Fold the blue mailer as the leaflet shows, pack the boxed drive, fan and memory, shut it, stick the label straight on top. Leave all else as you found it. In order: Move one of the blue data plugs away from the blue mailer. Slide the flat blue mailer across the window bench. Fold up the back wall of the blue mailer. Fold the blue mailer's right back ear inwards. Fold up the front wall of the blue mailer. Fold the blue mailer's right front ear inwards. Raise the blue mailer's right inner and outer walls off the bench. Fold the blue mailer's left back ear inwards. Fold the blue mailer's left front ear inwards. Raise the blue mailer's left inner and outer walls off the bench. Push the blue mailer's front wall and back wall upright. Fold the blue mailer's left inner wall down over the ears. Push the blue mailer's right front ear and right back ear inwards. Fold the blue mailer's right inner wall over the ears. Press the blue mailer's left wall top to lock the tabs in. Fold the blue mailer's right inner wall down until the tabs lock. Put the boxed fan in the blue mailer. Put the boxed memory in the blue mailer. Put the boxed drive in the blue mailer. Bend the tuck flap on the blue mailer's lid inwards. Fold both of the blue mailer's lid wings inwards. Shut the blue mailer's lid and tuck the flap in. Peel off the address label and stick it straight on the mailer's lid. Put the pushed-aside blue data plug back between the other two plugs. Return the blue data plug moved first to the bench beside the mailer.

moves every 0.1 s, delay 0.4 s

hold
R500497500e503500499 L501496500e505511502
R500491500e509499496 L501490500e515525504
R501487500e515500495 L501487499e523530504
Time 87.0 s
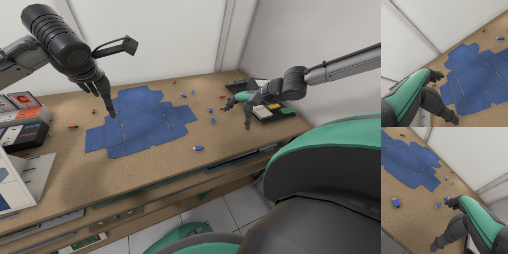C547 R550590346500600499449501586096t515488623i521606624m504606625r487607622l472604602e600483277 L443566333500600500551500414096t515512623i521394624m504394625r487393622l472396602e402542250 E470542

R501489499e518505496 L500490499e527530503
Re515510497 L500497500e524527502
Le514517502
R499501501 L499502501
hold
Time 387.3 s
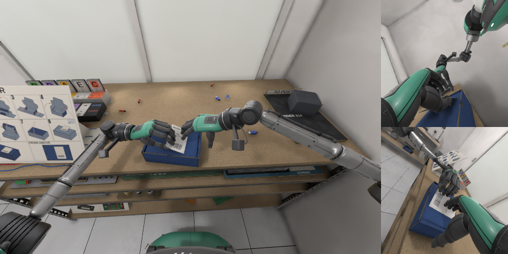C547 R507603328481598510405479524090t515494625i521599626m504599626r487600621l472600605e607567270 L482601324582556487444583501022t515472625i521435625m504435626r487434621l473432609e410591253 E500542

Le500500498
hold
hold
L502499499500498500500t500499500
L503499499500496500500
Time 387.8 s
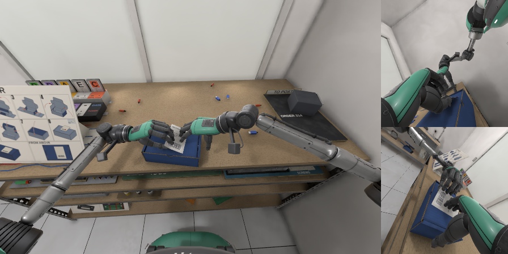C547 R506606327481598510405479524090t515494625i521599626m504599626r487600621l472600605e606568271 L481600324583556492444583497022t515472624i521435625m504435626r487434621l473432609e407591250 E500542

L502499500500495500500t499499501
L502499500500495500500t499500501
hold
hold
hold
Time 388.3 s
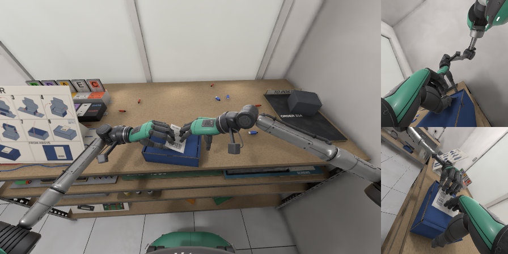C547 R506606327481598510405479524090t515494625i521599626m504599626r487600621l472600605e606568271 L482600324583556495444583495022t515471624i521435625m504435626r487434621l473432609e407591249 E500542

R500503500
R501507500 L499500499
R501509500 Lt500500499
R501508499
R500505499 L500500500
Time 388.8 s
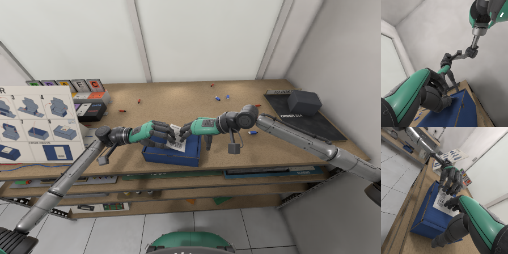C547 R506606327481598510405479524090t515494625i521599626m504599626r487600621l472600605e606568271 L482600324583556498444583493022t515471625i521435625m504435626r487434621l473432609e407592247 E500542

R500503500 Lt500501500
Rm500499500 Lt501500500
hold
Ri500500499
hold
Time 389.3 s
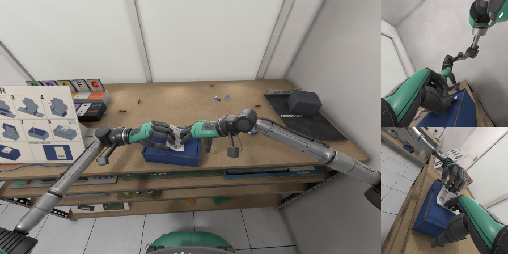C547 R506610327481598510405479524090t515494625i521599626m504600625r487600621l472600605e606569270 L482600324583556498444583493022t514472624i521435625m504435626r487434621l473432609e407592247 E500542

hold
R501503500m499498500
R501504499 L500500500500500501500
L500500500500501505500
Ri500500501 L501499500500501510500
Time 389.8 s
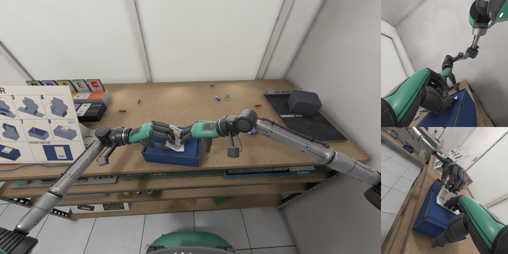C547 R506610328480597511405478524090t515494625i521599625m504600625r487600621l472600605e606569270 L482600324583556498444583493023t515472624i521435625m504435626r487434621l473432609e407592247 E500542

L502499500499501514500t501499500
Rm500496501 L503500500499501518500
Ri500499500 L503500500499501519500
L503500500500501519500
L503501500500501519500t500500501
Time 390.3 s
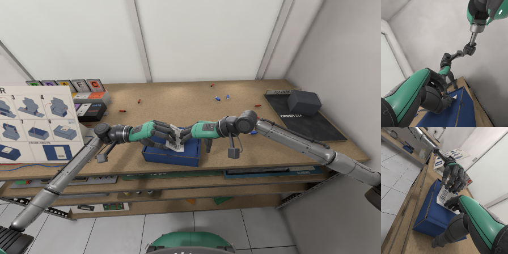C547 R506610327480597511405478524091t515494625i521600625m504601624r487600621l472600605e606570270 L482601324577564497436577494023t515472624i521435625m504435626r487434621l473432609e405590248 E500542

Rm500495501 L502501500499501518500
L499501500499501514500
L497500500500501511500
Rm501494502 L495500498500501508500
L493500497499500506500
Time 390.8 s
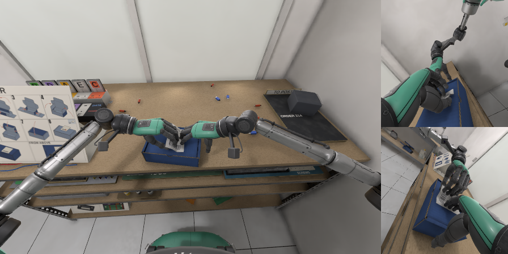C547 R506610327480597511405478524091t515494625i521599625m504601625r487600621l472600605e607570270 L483602323550586494414550494022t515472625i521435625m504435626r487434621l473432609e399582254 E500542

L494499498t502501500
L496499499500500501500t500501499
Rm500493501
hold
hold
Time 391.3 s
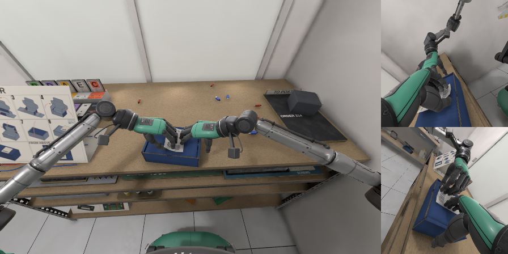C547 R506610327479597511406477524090t515494625i521599625m504601626r487600621l472600605e606570270 L480603323535593493406535494021t515471625i521435625m504435626r487434621l473432609e397578258 E500542

hold
Rm500493500 L498500498500500501500
L495499496500500502500
L493498496500500503500
L492498495500500504500
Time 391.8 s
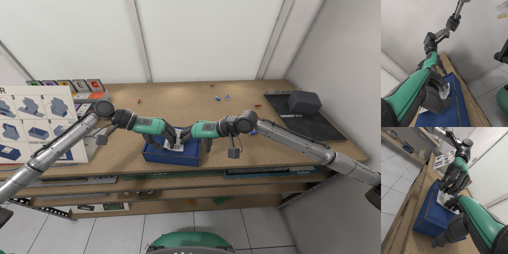C547 R506610327479597511406477524090t515494625i521599625m504600626r487600621l472600605e607570270 L479603323535594493406534495022t515472624i521435625m504435626r487434621l473432609e396578258 E500542

L489498496499501508500
Rm499493501 L488499497499501512500
L493499499499500509500
L498499500500500504500
hold
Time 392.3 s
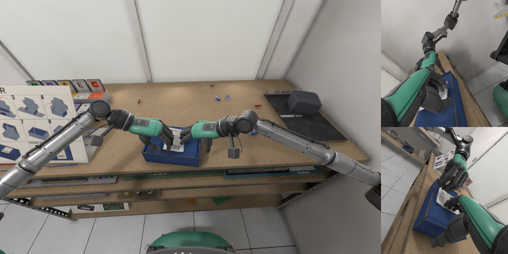C547 R506610327480597511406477524090t515494625i521599625m504600625r487600621l472600605e607570270 L476602320529595493404529495022t515472624i521435625m504435626r487434621l473432609e394576257 E500542

L500500500
Rm500493501 L500500501t500503500i500497500m500497500r500497500l500497500
L501499507501500504500t500509500i500491500m500491500r500491500l500491500
L501499514503500509500t500513500i500487500m500486500r500488500l500488500
L501498519505500512500r500489500l500490500
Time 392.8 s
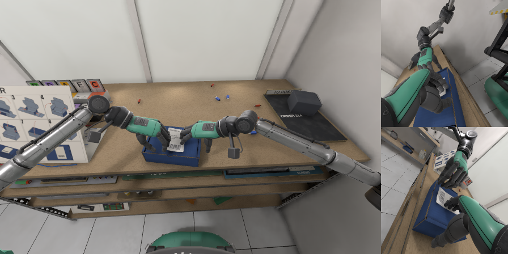C547 R506610327479597511406477524090t515494625i521599625m504599625r487600621l472600605e607570270 L473602320519598492402519495022t515472624i521435625m504435626r487434621l473432609e393573258 E500542

L501498521506500513500r500494500
Rm500494501 L501498521506501513500
L501499520506501512500
L501500516505501510500
L501502510503500507500
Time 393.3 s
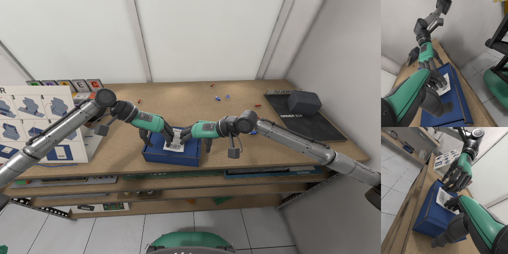C547 R506610327479597511406477524089t515494625i521599625m504599625r487600621l472600605e607570270 L473601326506600497400506496048t515484624i521422625m504421626r487421621l473419609e395572264 E500542

L501506505
R501504500499500498500 L500510502
L500512500
L500510500
L500506500
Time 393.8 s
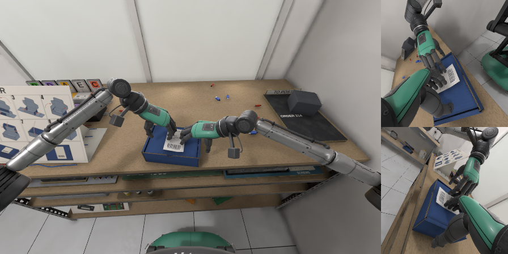C547 R506610327479597511406477524090t515494625i521599625m504599625r487600621l472600605e606570270 L472602334488599505401488496050t515485624i521421625m504420626r487420621l473419609e401570272 E500542

Rm501495501
hold
Li499499500
R501503500
R500498500 L499498500i499498501
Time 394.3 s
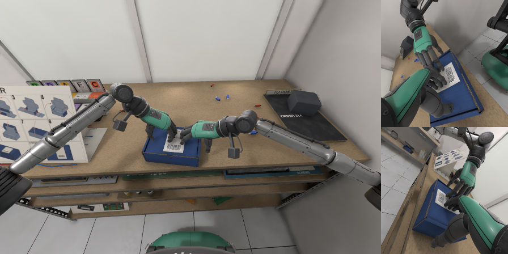C547 R506610328480597511405478524090t515494625i521599625m504599625r487600621l472600605e606570270 L472606334488599505401489496050t515485624i521422625m504421625r487420621l473419609e401571272 E500542

R499493499 L499493500500500501500e497494503
R499490495m500496500 L499490496i500499500
R499489491m499502499 L499489490
R499492487m499504499 L499493485i501501500
R498497486m500504500 L499498483
R498503487 L499503485
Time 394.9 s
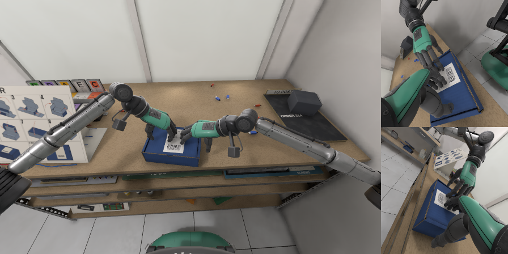C547 R506609327481598510405479524088t515494625i521599625m505595626r487600621l472600605e606569270 L472605334488599505401488496051t515486624i520420626m504420626r487420621l473419609e401570272 E500542

R499507489 L498506488
R500509494 L499508493
R500509498 L500509498
R499507500 L500508500
R499505500 L500505500
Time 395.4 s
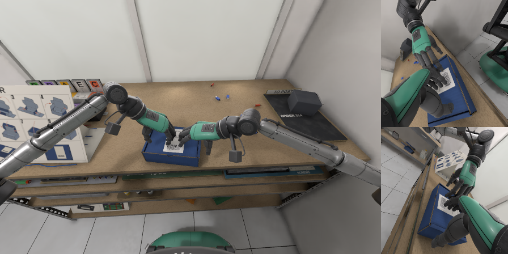C547 R505606321481598510405479524089t515494625i521599625m504599626r487600621l472600605e608568268 L472602327488599505401488496050t515486624i521421626m504420626r487420621l473419609e397569269 E500542

R500503500 L500503500
Rm500501500 L499502500
R500498500 L499498500i499499500
R500493502 L499493502
R501488511 L501489511
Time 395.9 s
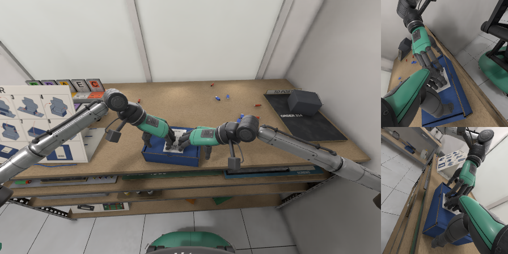C547 R505610319481598510405479524089t515494625i521599625m504599626r487600621l472600605e609569267 L471606326488599505401488496050t515486624i521421626m504420626r487420621l473419609e396570266 E500542

R502488520 L503489521
R504493529 L504493529i501500500
R504498533 L504498532
R504504531 L503503530
R503506525 L502507525
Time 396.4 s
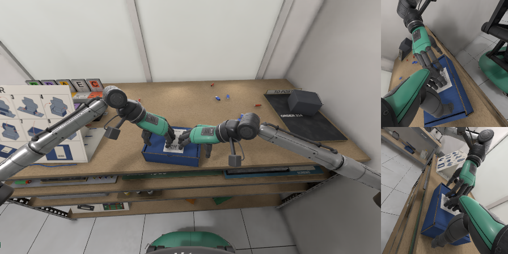C547 R505607321481598510405479524090t515494625i521599625m504600625r487600621l472600605e608569268 L471603327488599505401488496050t515486624i520421626m504420626r487420621l473419609e397569268 E500542

R502508514 L501508515
R501508504 L501507505
R500507499 L500506499
R500505499 L500505499
hold
